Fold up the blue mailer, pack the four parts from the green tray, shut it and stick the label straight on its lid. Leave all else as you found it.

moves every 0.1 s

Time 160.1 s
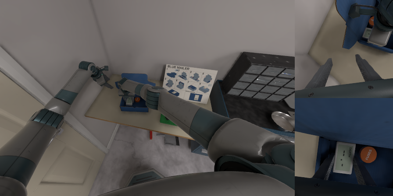C551 R459698401501599517600500495057e512599329 L424653412516588545544534417072e393606300 E488550

R503481497
R503463497
R505449497e538485525
R511440493500503500500e544480527
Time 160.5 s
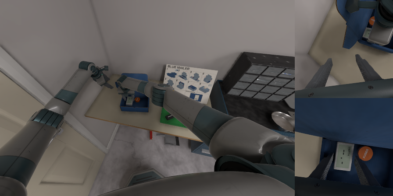C551 R460690400501598518600500495065e521598334 L424653412517588545544534417072e393606299 E488550

R521437488500508500500e550479527
R540450480499516500500
R559470472499524500500
R573487466499529500500
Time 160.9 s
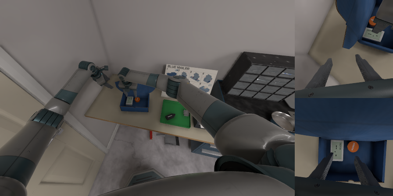C551 R469673396503598518598500481065e541594342 L424653412517588545544534417072e393605299 E488550

R579496463499532500500
R580499462499533500500e575515494
R581501462499534500500e572513490
R580501462499534500500
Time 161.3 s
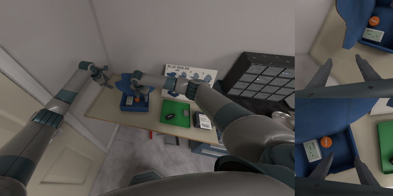C551 R493673385508598516586501449065e566599341 L424653412516588545544534417072e393605299 E488550

R580501461498534500497
R580501461498534500500
R581502462499534499500e566508476
R579508463499531499500
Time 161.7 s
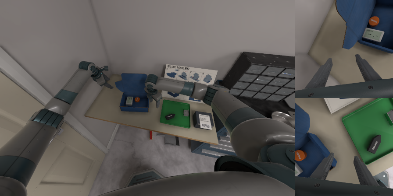C551 R518673373513599511562501422062e588603334 L424653412516588545544534417072e393606299 E488550

R577516464499526499500
R572529465499518499500
R565539468
R547534477
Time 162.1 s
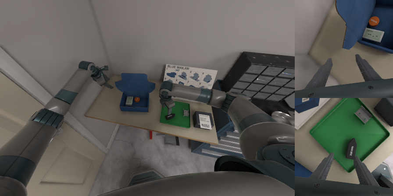C551 R540681363515598508542500409062e608605324 L424653412516588545544534417072e393605300 E488550

R527521486499502500500
hold
hold
hold
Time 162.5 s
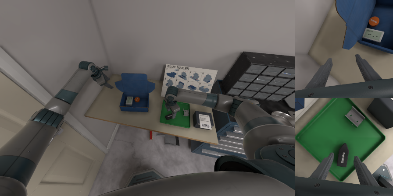C551 R547686360515599507541500409062e613606320 L424653412516588545544534417072e393605300 E488550

hold
R499510498501501500500
R499521498501502500500e492508500
R498530498
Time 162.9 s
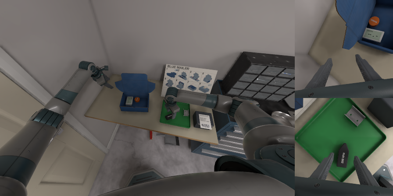C551 R547689360516599507540500408062e612607319 L424653412516588545544534417072e393605300 E488550

R499530499
R499522500
hold
hold
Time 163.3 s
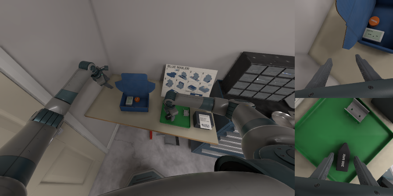C551 R547697360516599507539500408062e611610318 L424653412516588545544534417072e393605300 E488550

hold
hold
R500499499500500500460
R500499499500500499460
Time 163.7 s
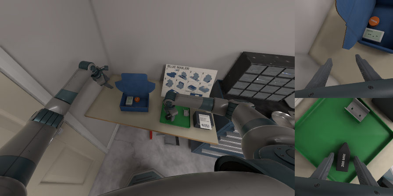C551 R547697360516599507539500408047e610610318 L424653412516588545544534417072e393605300 E488550

R500499499500500499460
R500499499500500500490
R500499499500500500490
R500499499500500500490
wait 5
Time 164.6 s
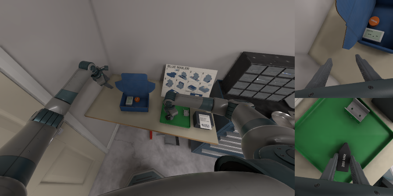C551 R547697360516598507539500408035e610610318 L424653412516588545544534417072e393605300 E488550

R500479499
R498458500500498500500
R489440506500488500500e502474517
R478436513500478500500
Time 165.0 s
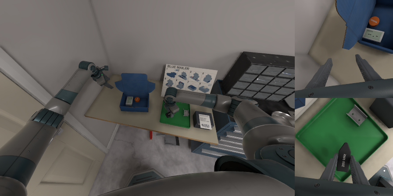C551 R545685361515599508545501411035e612607320 L424653412516588545544534417072e392605300 E488550

R463445524500469500500
R451460532500465499500
R442477538500464499500
R437490541500465499500
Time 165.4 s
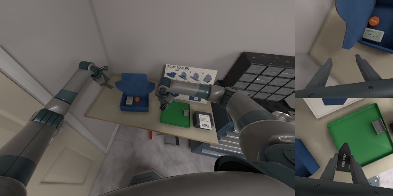C551 R533674370512598512571500429035e603600329 L424653412516588545544534417072e393605300 E488550

R435498543500467500500e441493529
R434502543501468500500e439492527
R434502543501468501500
R434503543501468501500
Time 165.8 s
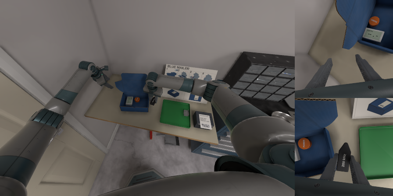C551 R510674385507599515593499463035e585598338 L424653412516588545544534417072e393605299 E488550

R434503544501468501500
R437503541501470501500
R454502530502478501500
R474500517502487501500
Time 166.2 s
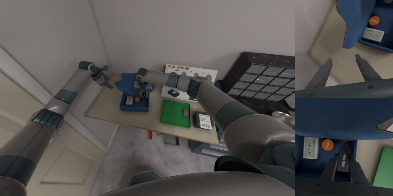C551 R493675396502599516600499490035e565595342 L424653412516588545544534417072e393605299 E488550

R490499506
hold
hold
hold
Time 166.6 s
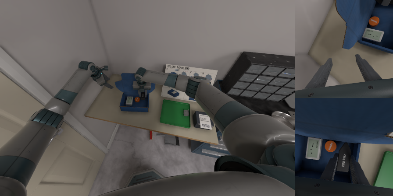C551 R491675398501598518600500495035e563595343 L424652412516588545544534417072e392605299 E488550

hold
hold
R500499499
hold
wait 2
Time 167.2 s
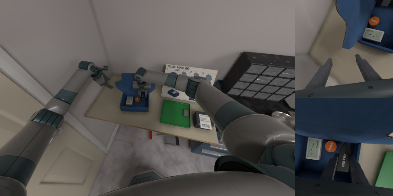C551 R490675398501598518600500495035e563595343 L424653412516588545544534417072e393605299 E488550

R500520499
R501540499e485517492
R501551498e481521491
R501547499
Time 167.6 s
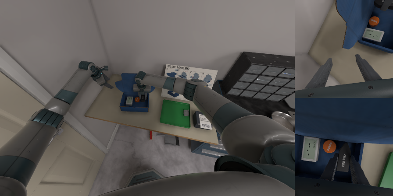C551 R491685398501599517600500495035e560599341 L424653412516588545544534417072e393606299 E488550

R501539498
R501532498
R501522498
hold
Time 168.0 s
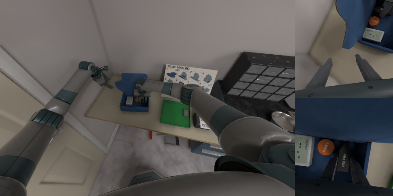C551 R491697398501599517600500495035e557605338 L424653412516588545544534417072e393606299 E488550

hold
hold
hold
R501500499500500500510
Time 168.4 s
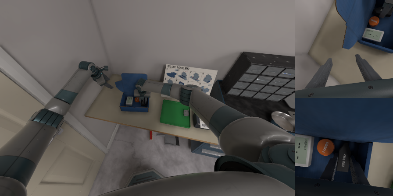C551 R490697398501598517600500495035e556605338 L424653412516588545544534417072e393606300 E488550

R501495499
R501473499
R502448499
R508431497501501500500e524470515
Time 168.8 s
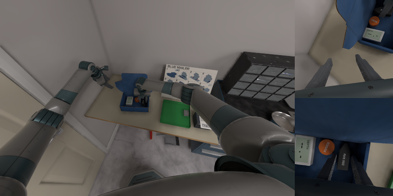C551 R491692398501598517600500495045e559603339 L424653412516588545544534417072e393605299 E488550

R518430493
R538448486500502500500
R557469480499503500497
R572487476
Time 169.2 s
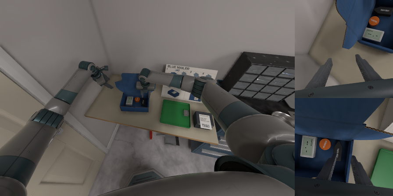C551 R500674395501598519600500493042e574595342 L424653412517588545544534417072e393606299 E488550

R578496474499503500500e574495483
R580499474499504500500
R580500473
R580501472499504499500
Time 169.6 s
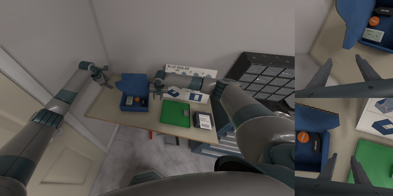C551 R520673389501598518600501490042e597594336 L424653412516588545544534417072e392606299 E488550

R579500473499504499500
R579501473e564486466
R579502473499503500500
R577508473499503500500
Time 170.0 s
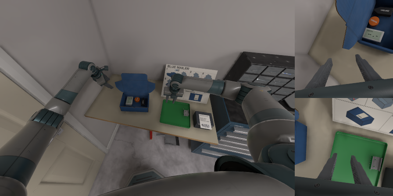C551 R548674380502598518599500486042e619590325 L424653412516588545544534417072e393606299 E488550

R575517474499503500497
R569529476
R562538479
R543532485
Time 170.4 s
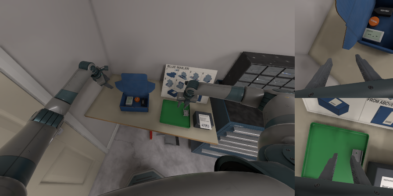C551 R571681373502599517599500484039e633588312 L424653412516588545544534417072e392605300 E488550

R524519491
hold
hold
hold
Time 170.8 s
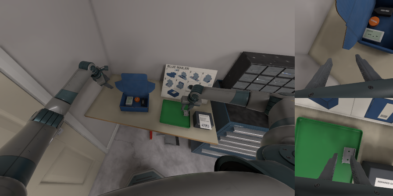C551 R577686371503599517599500484039e636588309 L424653412516588545544534417072e392605300 E488550

hold
hold
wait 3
R498498499
hold
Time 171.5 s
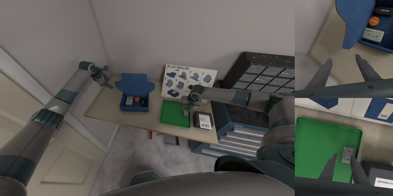C551 R577686371503599517599500484039e636588309 L424653412516588545544534417072e392605300 E488550

hold
hold
R499509499501500500489
R498520499
R498529499
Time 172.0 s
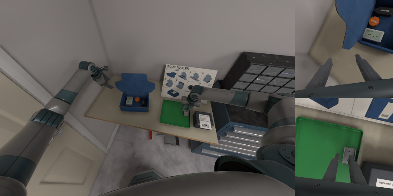C551 R577689371503598517599500484028e636589309 L424653412516588545544534417072e392605300 E488550

R499530499e488514506
R500522499
R500512499
hold
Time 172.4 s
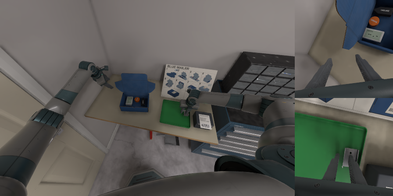C551 R577697371503598517599500484028e633592309 L424653412516588545544534417072e392605300 E488550

hold
hold
R499499499500500500472
hold
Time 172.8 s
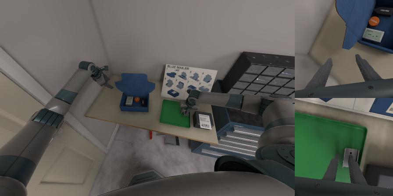C551 R577697371503598517599500484013e633592310 L424653412516588545544534417072e392605300 E488550

hold
hold
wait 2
R498476499
R494453500
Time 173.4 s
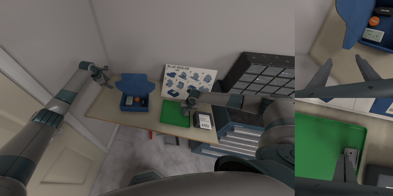C551 R576696371503598517599500484001e633592310 L424653412516588545544534417072e392605300 E488550

R479436503500499500500
R460435505500498500500
R440447509500497499500
R426462512500497499500e456504542
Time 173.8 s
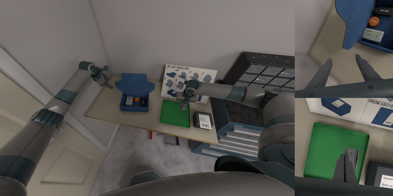C551 R564676373502598518599500486001e632587314 L423653412516588545544534417072e392606300 E488550

R418479514500497499500
R414490515500497500500
R413497515
R413500515500498500500
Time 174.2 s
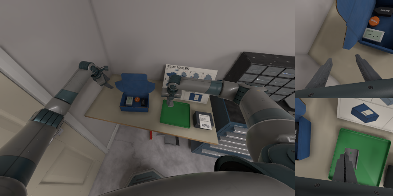C551 R538673378502599517599500489001e614592327 L424653412516588545544534417072e393605299 E488550

R412501514501498500500e421515536
R412502514501497500500e419512532
R412502514e417509527
R412501515501498500500e415507522
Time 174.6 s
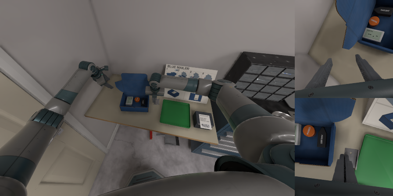C551 R510674383502599517600500491001e590596337 L424653412516588545544534417072e393606299 E488550

R412502514501498500500e412505517
R412501515501497501500e409503513
R412502515e408500507
R417502514501497501500
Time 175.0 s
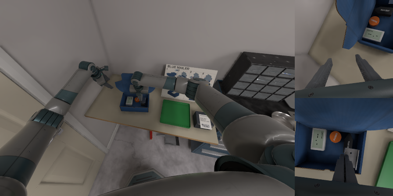C551 R486675387502599517600499493001e563597342 L424653412516588545544534417072e393606299 E488550

R440500509
R466499504
hold
hold
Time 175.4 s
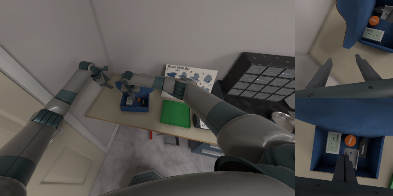C551 R471676390501598518600500495001e547597342 L424653412517588545544534417072e393606299 E488550

hold
hold
hold
hold
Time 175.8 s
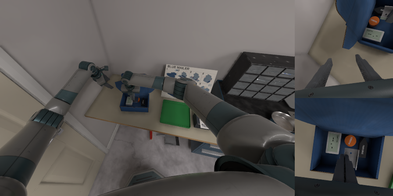C551 R471676390501598518600500495001e547597342 L424653412516588545544534417072e393606299 E488550

R501499499
R502499500
hold
hold
hold
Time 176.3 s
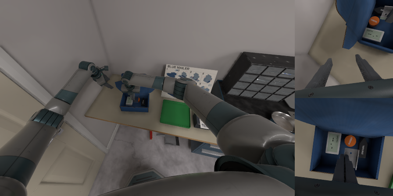C551 R471676390501598518600500495001e547597342 L424653412516588545544534417072e393606299 E488550

hold
R501519499
R501538499
R502549499
R501545500
